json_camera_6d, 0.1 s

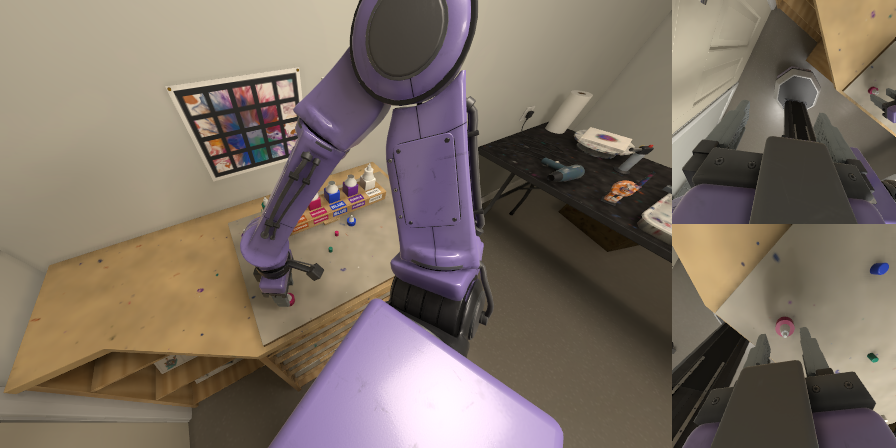R -126 168 555, 0 66 75, 3 -75 66, 45. L -368 200 157, 0 66 75, 62 -59 52, 94. Base. Head -52 48. Camera 1480, 0 -66 -75
{"right": {"position": [-0.126, 0.168, 0.555], "rotation": [-0.999, -0.027, 0.019, 0.033, -0.748, 0.663], "gripper": 0.045}, "left": {"position": [-0.368, 0.200, 0.157], "rotation": [-0.788, -0.461, 0.408, 0.616, -0.590, 0.522], "gripper": 0.094}, "base": [0.000, 0.000, 0.000], "head": [-0.907, 0.846]}

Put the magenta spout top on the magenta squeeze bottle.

{"right": {"position": [-0.126, 0.188, 0.579], "rotation": [-0.999, -0.027, 0.021, 0.034, -0.748, 0.663], "gripper": 0.045}, "left": {"position": [-0.368, 0.200, 0.157], "rotation": [-0.788, -0.461, 0.408, 0.616, -0.590, 0.522], "gripper": 0.094}, "base": [0.000, 0.000, 0.000], "head": [-0.907, 0.846]}
